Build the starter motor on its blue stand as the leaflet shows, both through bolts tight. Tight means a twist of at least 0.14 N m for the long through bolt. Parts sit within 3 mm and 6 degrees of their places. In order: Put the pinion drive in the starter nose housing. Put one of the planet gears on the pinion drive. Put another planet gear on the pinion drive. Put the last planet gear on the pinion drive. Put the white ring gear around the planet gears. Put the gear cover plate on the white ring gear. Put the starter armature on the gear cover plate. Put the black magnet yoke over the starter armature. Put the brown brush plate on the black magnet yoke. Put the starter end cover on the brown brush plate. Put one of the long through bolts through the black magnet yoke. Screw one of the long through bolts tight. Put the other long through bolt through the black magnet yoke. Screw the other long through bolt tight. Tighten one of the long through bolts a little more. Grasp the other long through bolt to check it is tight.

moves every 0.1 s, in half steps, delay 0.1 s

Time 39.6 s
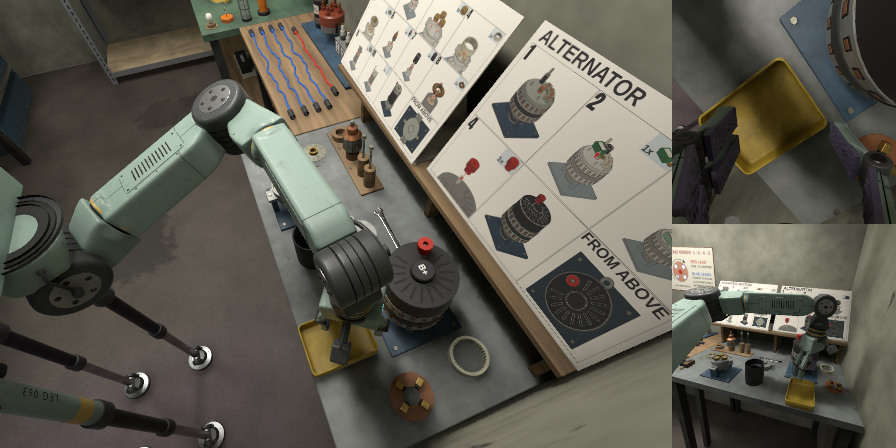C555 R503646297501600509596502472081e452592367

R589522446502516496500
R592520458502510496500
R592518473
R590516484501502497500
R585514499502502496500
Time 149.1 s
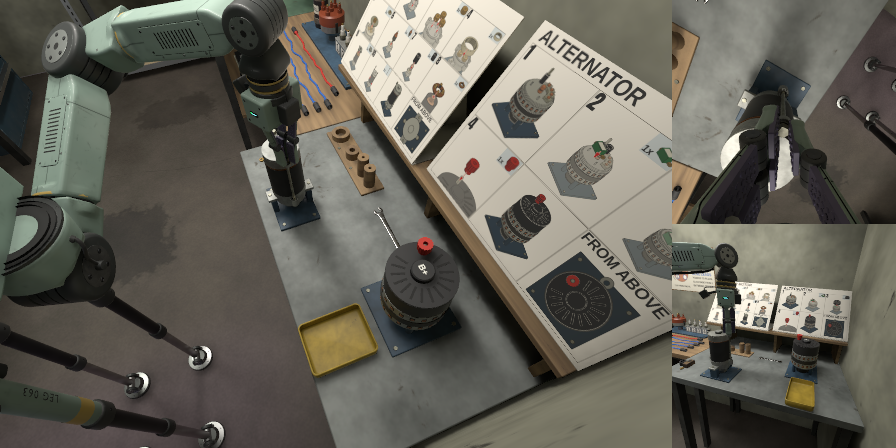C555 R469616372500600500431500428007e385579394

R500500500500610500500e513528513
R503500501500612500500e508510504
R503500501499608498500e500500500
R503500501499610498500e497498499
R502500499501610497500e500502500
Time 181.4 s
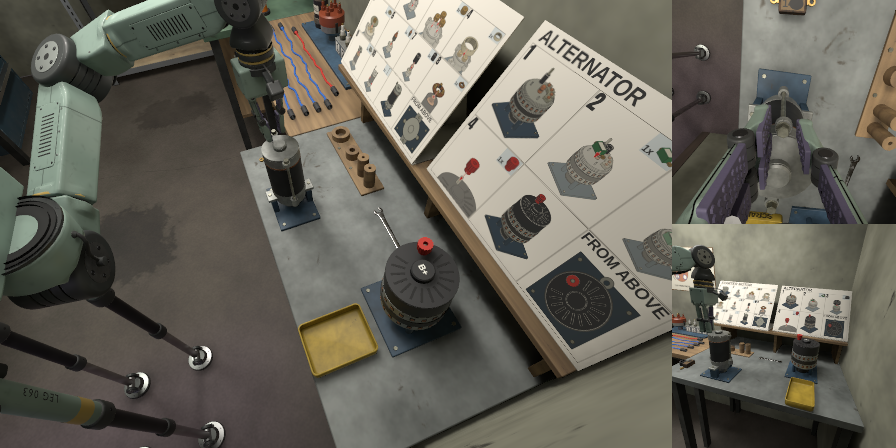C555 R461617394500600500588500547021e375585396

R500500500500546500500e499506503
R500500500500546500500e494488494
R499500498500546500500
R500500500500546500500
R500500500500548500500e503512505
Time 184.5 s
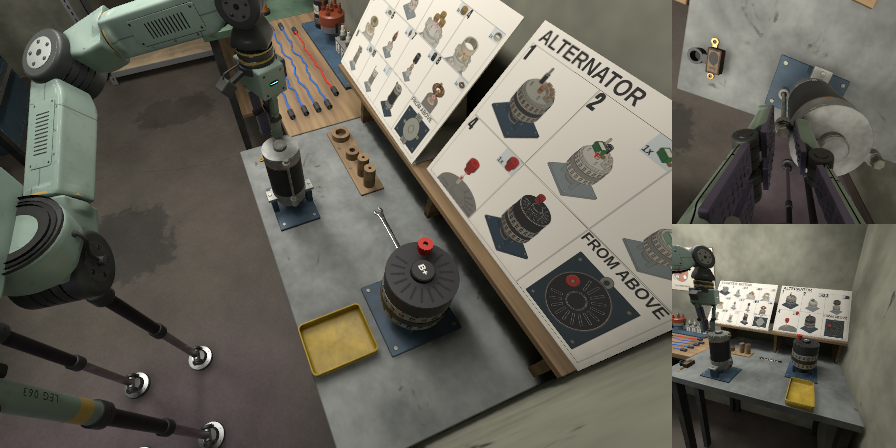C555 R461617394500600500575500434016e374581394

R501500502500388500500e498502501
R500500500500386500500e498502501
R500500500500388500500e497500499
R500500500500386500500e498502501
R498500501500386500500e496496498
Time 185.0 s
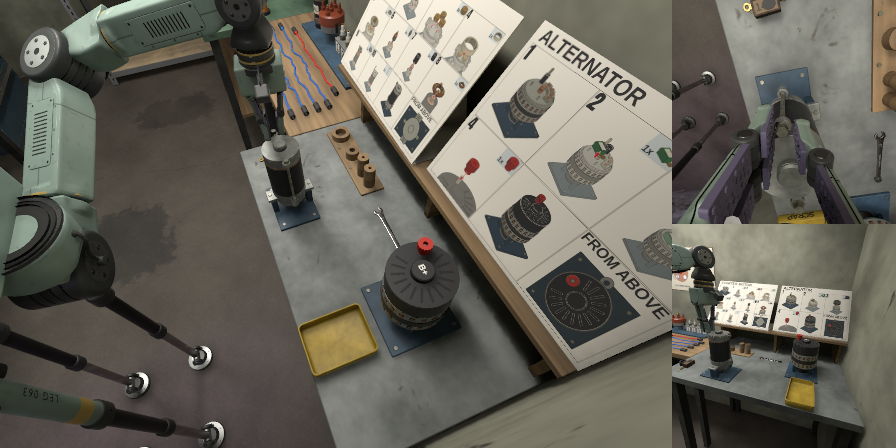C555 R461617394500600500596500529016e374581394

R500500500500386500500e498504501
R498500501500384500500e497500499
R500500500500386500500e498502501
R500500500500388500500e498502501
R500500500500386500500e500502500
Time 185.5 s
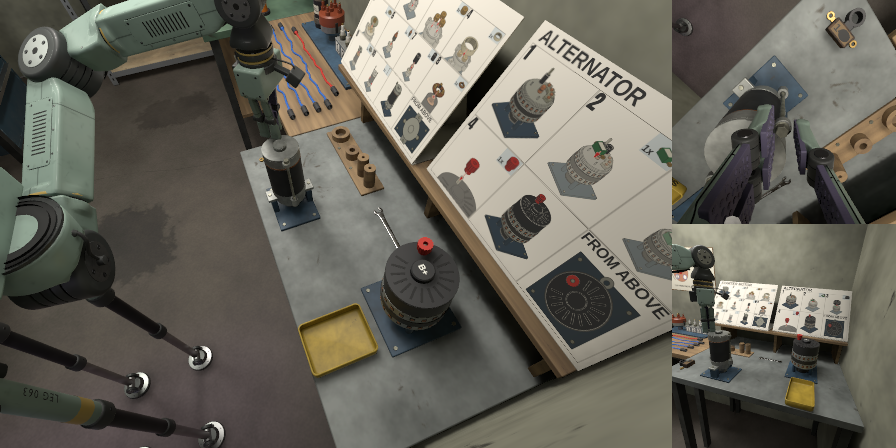C555 R461617394500600500524500597016e374581394

R500500500500396500500e497500499
R500500500500432500500
R500500500500474500500
hold
hold
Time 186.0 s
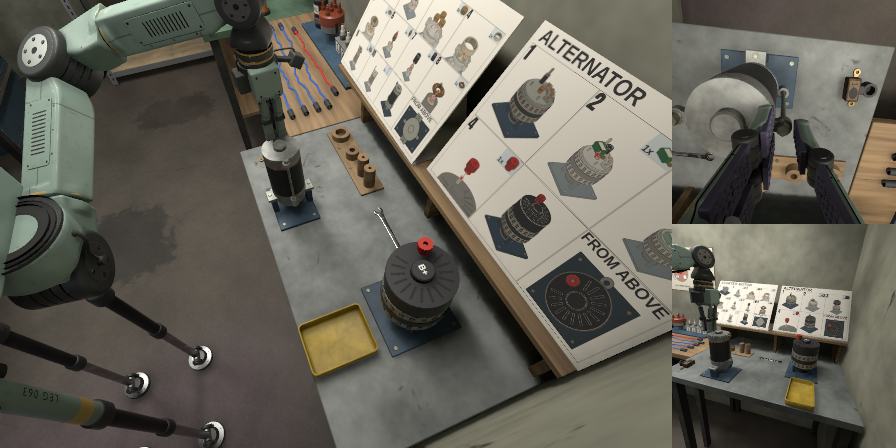C555 R461617394500600500454500589016e373580394

R500500500500506500500
R499500498500512500500
R499500498500518500500
R497500499500522500483
R498498501500520500500
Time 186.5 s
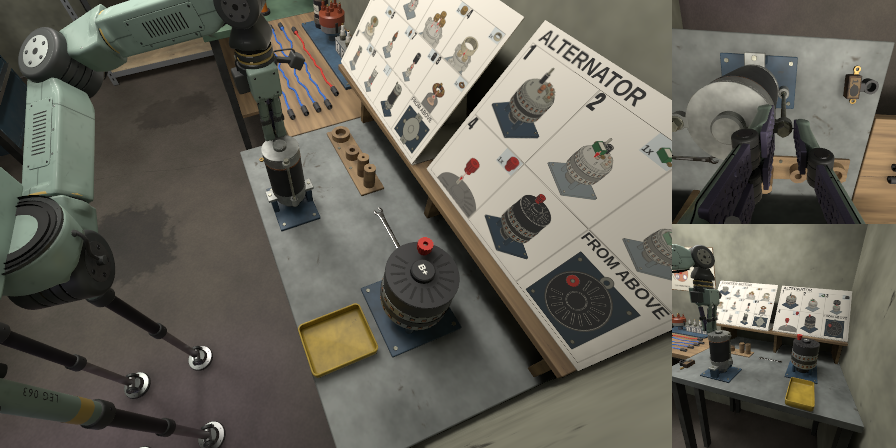C555 R460617394500600500460500592016e373581394

R500500500500518500500
R500500500500528500500
R500500500500540500500
R500500500500546500500
R502500499500548500500
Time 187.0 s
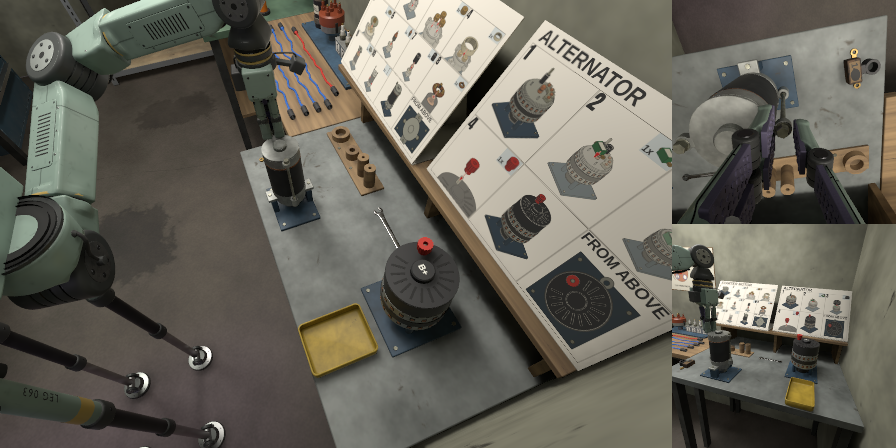C555 R460617394500600500485500599014e374584395

R500500500500548500500e500500500
R500500500500548500500e498492497
R500500500500548500500
R500500500500546500500
R499500498500546500500e504506502
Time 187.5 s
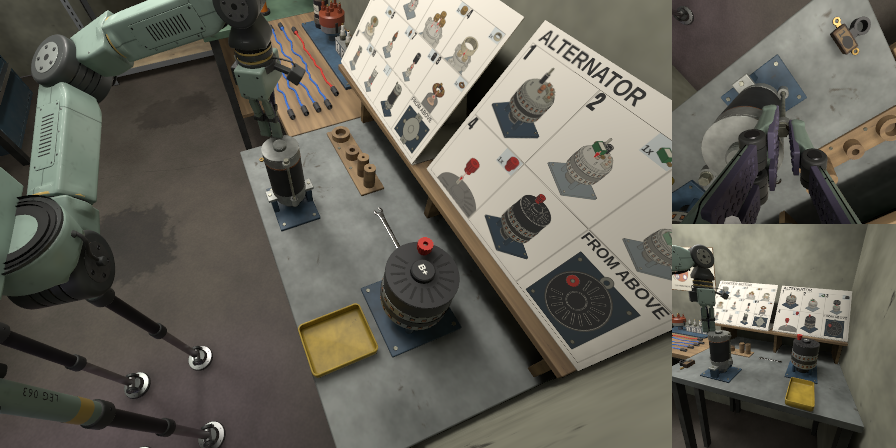C555 R460617394501600500528500596008e375585396

R499500498500546500500e496486493
R499500498500548500500
R499500498498548501500
R499500498499546503500
R499500498500544500500e502496499
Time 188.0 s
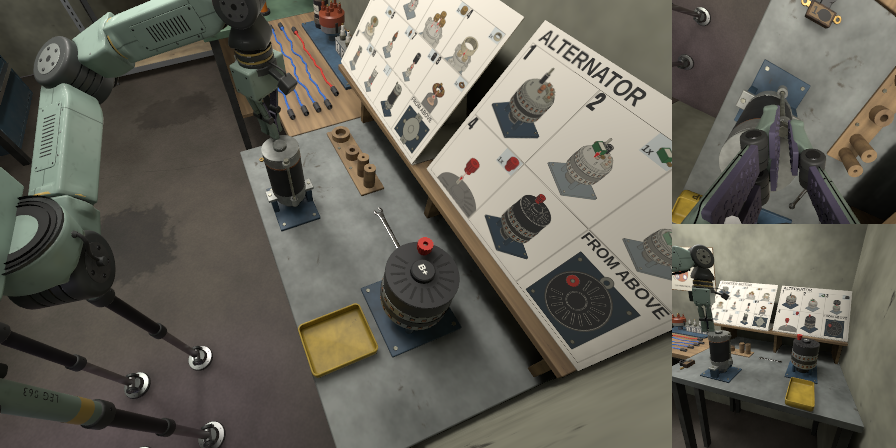C555 R461617394501600500566499575006e375586396

R497500499500534500500e493484493
R500500500500484500500e504504502
hold
hold
hold
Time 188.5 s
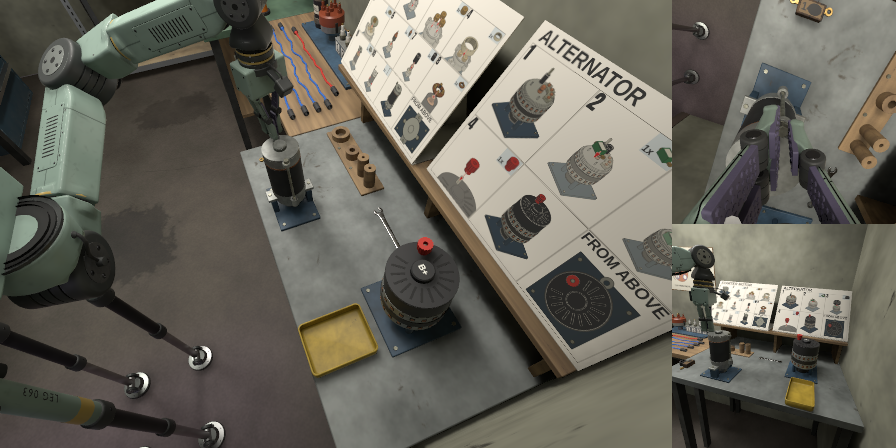C555 R461617394500600500573500569006e376587397

hold
R500500500500508500500e494488494
R500500500500518500500e493478490
R500500500500522500500
R500500500500520500500
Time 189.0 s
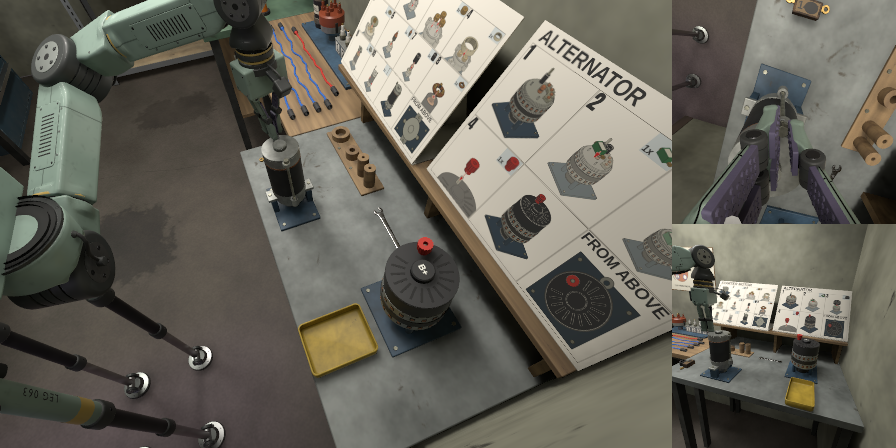C555 R461617394500600500577500563006e375585396

R500500500500514500500
hold
hold
R500500500500502500512
hold
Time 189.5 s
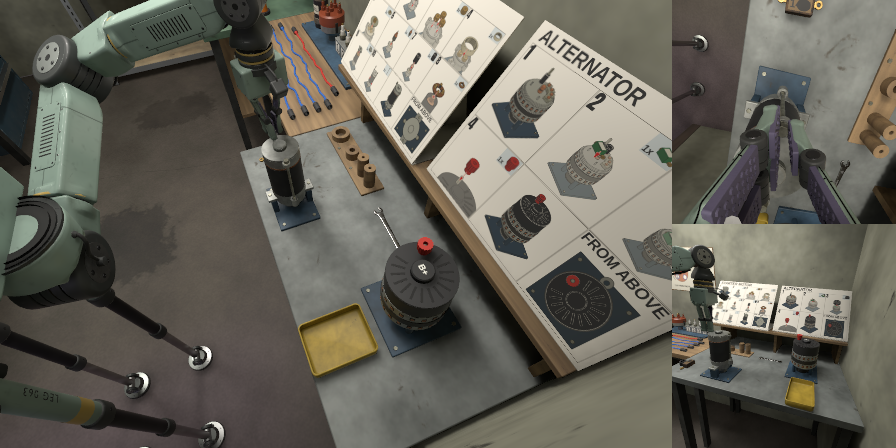C555 R461617394500600500582500557006e375585396

hold
hold
R500496500500498500500
R503480493500492500500
R508464483500482500500
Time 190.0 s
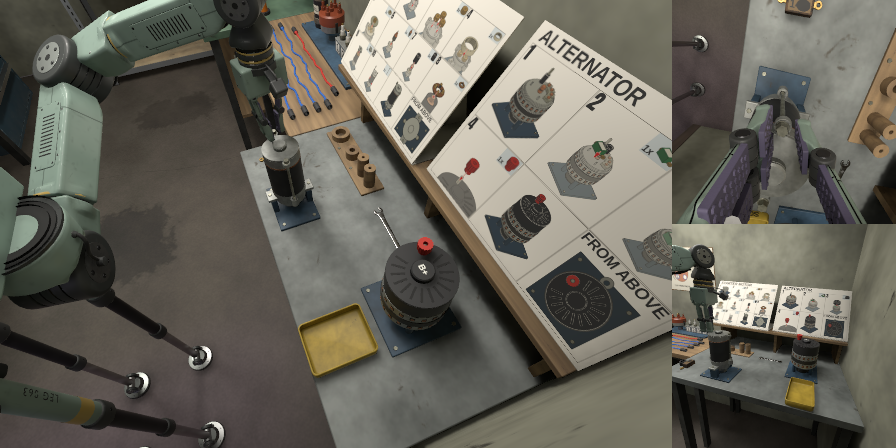C555 R461616394500600500582500558019e375585396

R516464463500462500500
R521476445500442500503e523468487
R525490436500432500500e527484494
R525500436500432500500e528490496
R523512441498438501500e522484493
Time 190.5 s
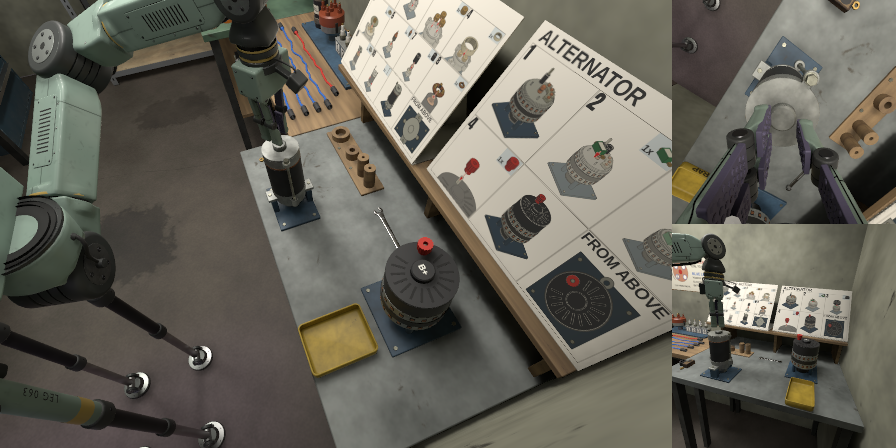C555 R466610382500600501549499587022e380578393

R521522448498442501500e521494498
R513532465499462498500e517518511
R506534484499484498500e507528514
R502522496e503518508
hold
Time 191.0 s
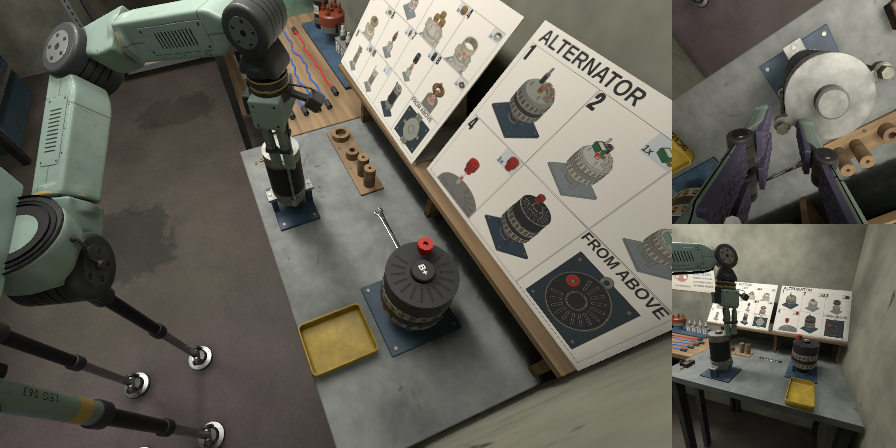C555 R469617372500600500516500599022e385579394

R500500500500500500500
hold
R498500501500500500478
R498500501500502500500
R498500501500504500500
hold
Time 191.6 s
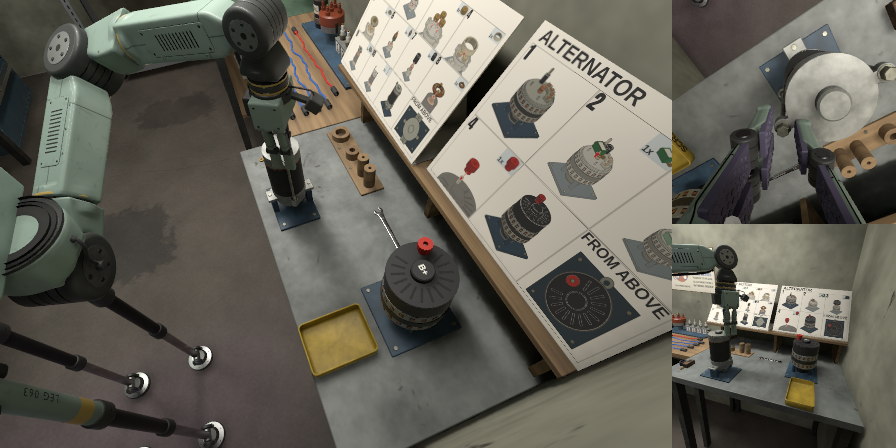C555 R469617372500600500517500599014e385580394

R500500500500502500500
R500500500500508500500
R500500500500514500500
R500500500500516500500
R500500500500516500500
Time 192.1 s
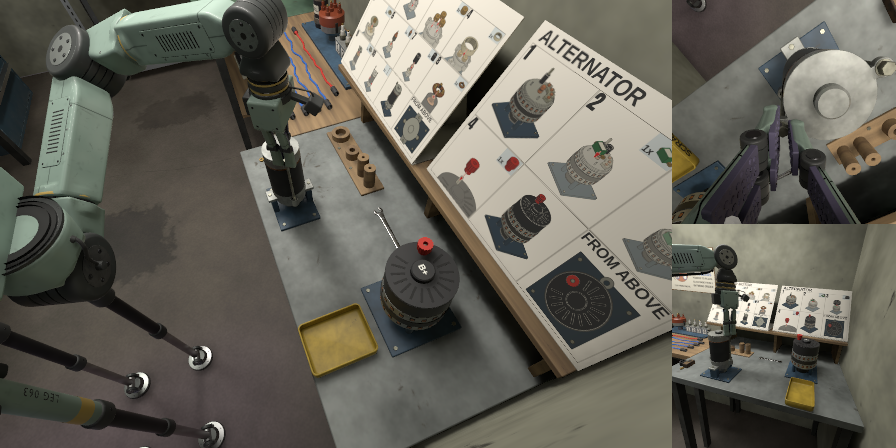C555 R469617372500600500523500597006e385581394

hold
hold
R498500501500502500512
hold
hold
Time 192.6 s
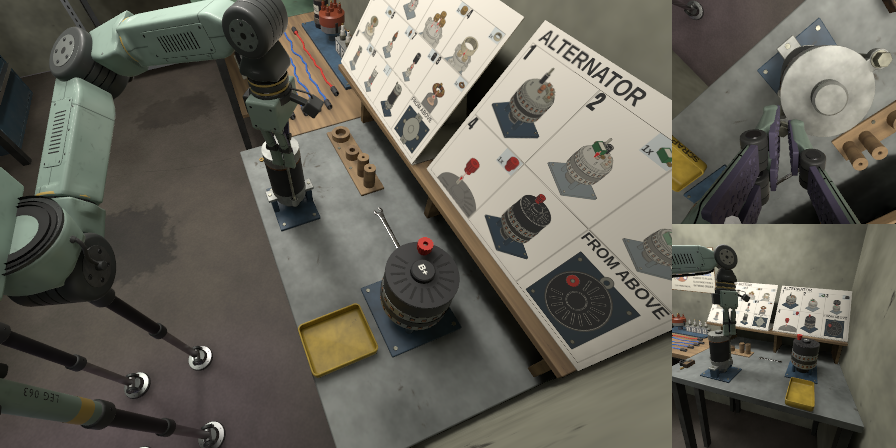C555 R469617372500600500529500596007e385582395

hold
hold
hold
R500496500
R500476500
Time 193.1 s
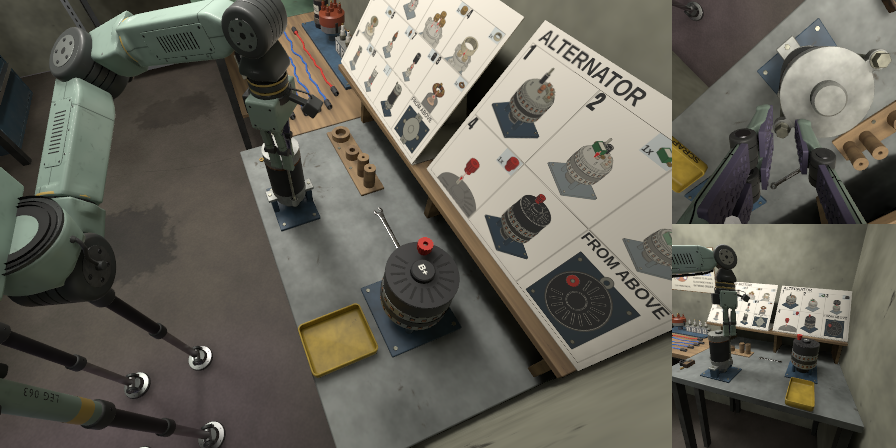C555 R469617372500600500530500595019e385582395

R499452498
R497436495506500491500
R494432494514500481500
R488432493519500475500e470488494
R487434492520500472540e475504502
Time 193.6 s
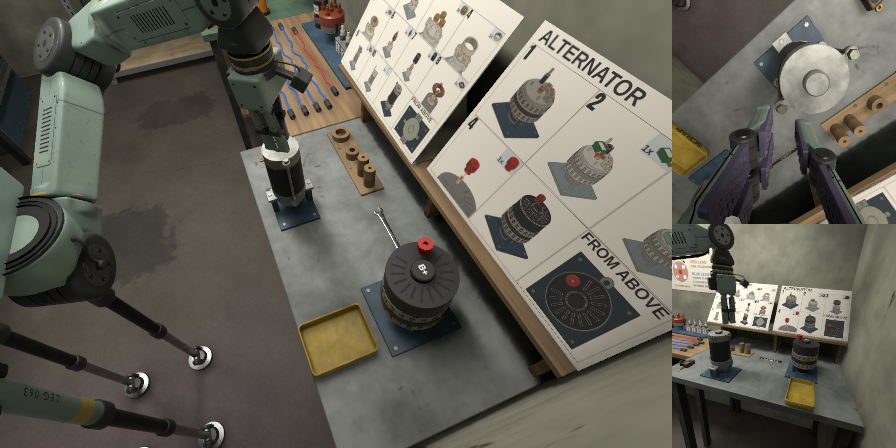C555 R468603372509599507530491595019e383576392

R490438492520500472540e474502500
R488440493520500472540e478504500
R490442492518500473500e480502499
R491450494516500477500e481498496
R492464496512500482500e487500499
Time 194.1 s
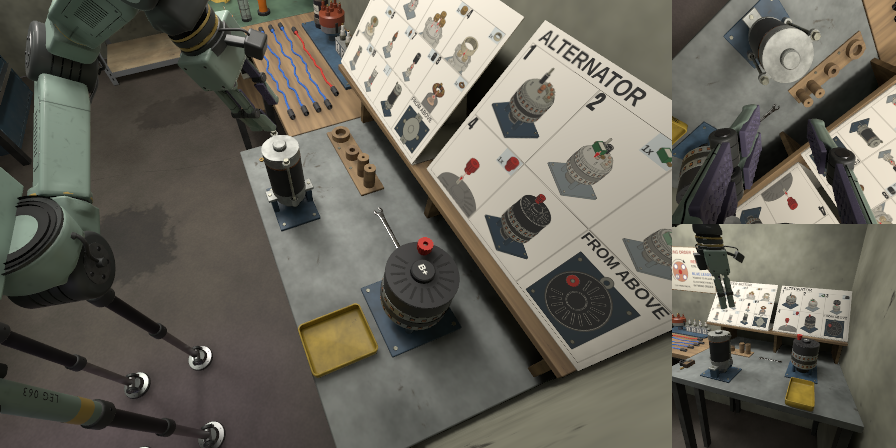C555 R465586369534591524524467591045e377577392

R495476496508500487500e498508504
R499488498e502506503
R500496500502500499500e503502501
R500500500
hold
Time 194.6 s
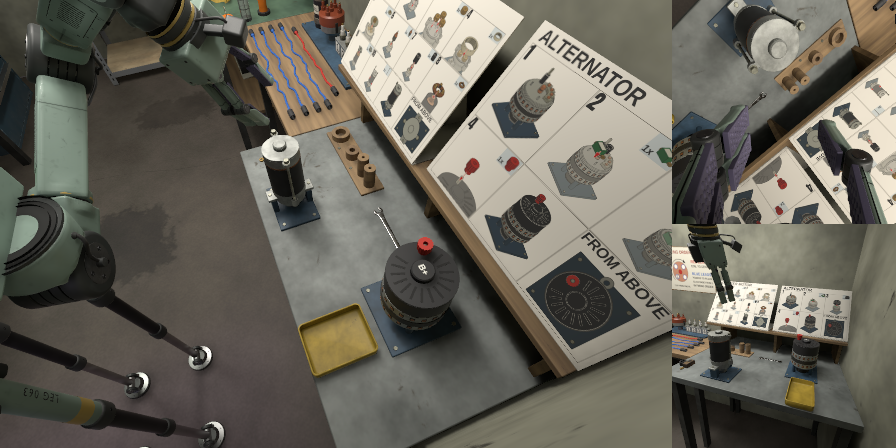C555 R464582369541587529521460589059e375578392

hold
hold
hold
hold
hold
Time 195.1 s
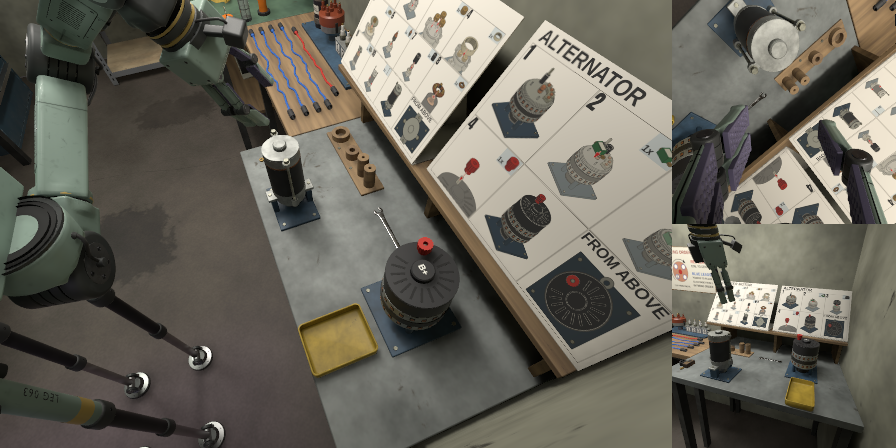C555 R464582369541587529522460589059e375578392

hold
hold
hold
hold
hold
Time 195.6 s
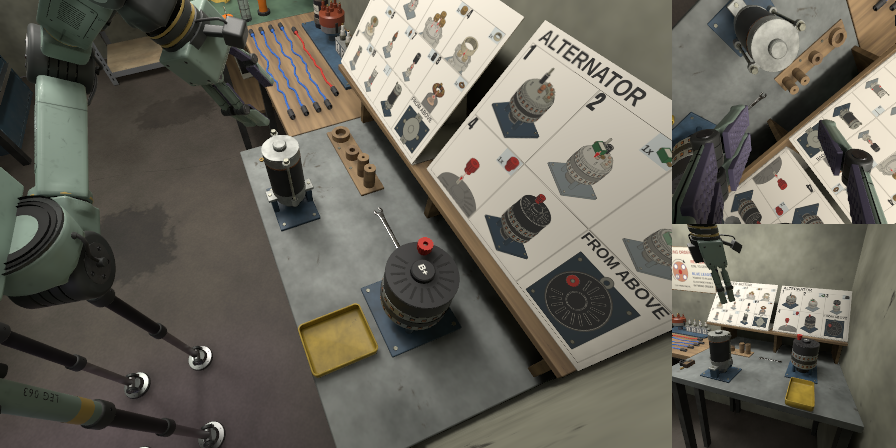C555 R464582369541587529522460589059e375578392

done
